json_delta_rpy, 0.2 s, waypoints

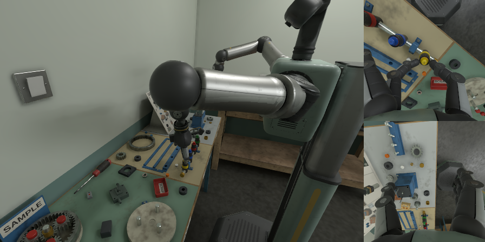R 471 -364 175, 0 -1 -100, -98 -18 0, 126, tips 0 -75 145, 23 74 147, 0 73 147, -23 74 146. L 395 232 88, -9 -11 -99, -65 76 -3, 20, tips 0 19 145, 23 -102 129, 0 -18 147, -23 -102 129. Base. Camera 120 790 553, 43 -80 -42, -88 -48 3

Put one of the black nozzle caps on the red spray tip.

{"right": {"position": {"x": -0.6, "y": 6.6, "z": -1.9}, "rotation": {"roll": 0.0, "pitch": 0.1, "yaw": 2.5}, "grip": 0.95, "thumb": {"thumb_x": 0.0, "thumb_y": 7.0, "thumb_z": 0.0}, "index": {"index_x": 0.0, "index_y": -8.0, "index_z": 0.0}, "middle": {"middle_x": 0.0, "middle_y": -7.0, "middle_z": 0.0}, "ring": {"ring_x": 0.0, "ring_y": -8.0, "ring_z": 0.0}}, "left": {"position": {"x": 2.6, "y": 4.0, "z": 17.3}, "rotation": {"roll": 0.0, "pitch": 0.1, "yaw": -0.5}, "thumb": {"thumb_x": 0.0, "thumb_y": 0.1, "thumb_z": -0.1}, "index": {"index_x": 0.0, "index_y": -0.5, "index_z": 0.3}, "middle": {"middle_x": 0.0, "middle_y": 0.0, "middle_z": -0.1}, "ring": {"ring_x": 0.0, "ring_y": -0.1, "ring_z": -0.1}}}
